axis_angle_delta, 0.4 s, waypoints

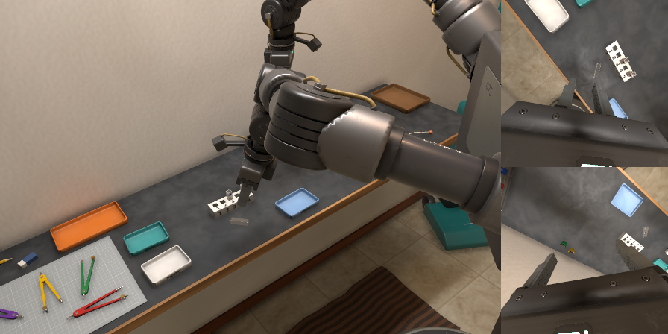R 534 -340 248, 0 0 -100, 0 100 0, 110. L 590 -40 135, 32 -2 -95, -6 -100 0, 32. Camera 397 674 752, 19 -78 -59, -98 -18 -8

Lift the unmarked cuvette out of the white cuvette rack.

right position: 0.0 0.0 0.0
left position: 0.5 -4.2 -8.2; rotation: -0.05 -0.99 -0.15 6.6
